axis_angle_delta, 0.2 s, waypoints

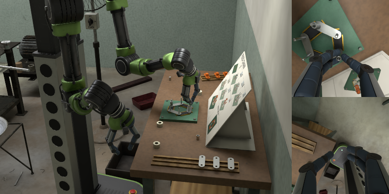R 360 -386 97, 0 0 -100, -77 -64 0, 33, tips 0 -26 145, 12 24 146, -12 24 146. L 476 135 54, 0 0 -100, 50 87 0, 1, tips 0 10 145, 12 -8 147, -12 -8 146. Base. Camera 825 -1350 820, -32 84 -44, 94 35 -3

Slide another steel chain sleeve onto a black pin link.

right position: 0.0 0.0 0.0; gripper: 3.2; thumb: 0.0 0.1 0.0; index: 0.0 0.0 0.0; middle: 0.0 0.0 0.0
left position: 0.0 0.0 -0.7; rotation: -0.07 -0.93 -0.37 0.1; gripper: 0.0; thumb: 0.0 -0.4 -0.2; index: 0.0 0.3 -0.1; middle: 0.0 0.3 -0.1
